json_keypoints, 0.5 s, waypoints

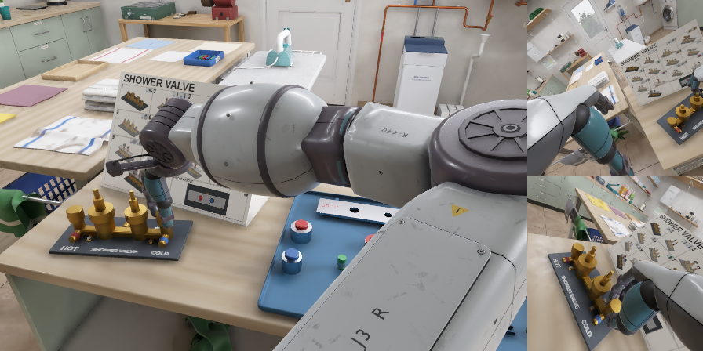R 751 3 74, 0 -1 -100, 78 63 0, 25, tips 22 34 153, 34 80 155, 9 80 154. L 673 349 315, 0 0 -100, -100 0 0, 119, tips 21 14 152, 30 -130 154, 6 -130 154. Camera 165 -341 547, 84 19 -51, 22 -98 -1
{"right": {"points": [750.5, 3.1, 193.7, 733.5, -11.8, 73.7, 768.6, 16.8, 73.7], "thumb": [21.9, 34.1, 153.0], "index": [33.9, 80.0, 154.8], "middle": [9.1, 79.7, 154.0]}, "left": {"points": [673.3, 348.6, 434.5, 603.8, 348.5, 314.5, 742.8, 348.6, 314.5], "thumb": [21.5, 13.7, 151.9], "index": [29.9, -129.6, 153.6], "middle": [5.8, -130.1, 154.5]}}

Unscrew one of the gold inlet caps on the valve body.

{"right": {"points": [750.6, 3.4, 193.6, 726.7, -2.4, 73.6, 774.5, 8.4, 73.6], "thumb": [21.8, 32.7, 152.7], "index": [33.9, 81.5, 154.8], "middle": [9.2, 81.2, 154.0]}, "left": {"points": [673.4, 348.6, 434.4, 603.9, 348.5, 314.4, 742.9, 348.5, 314.4]}}
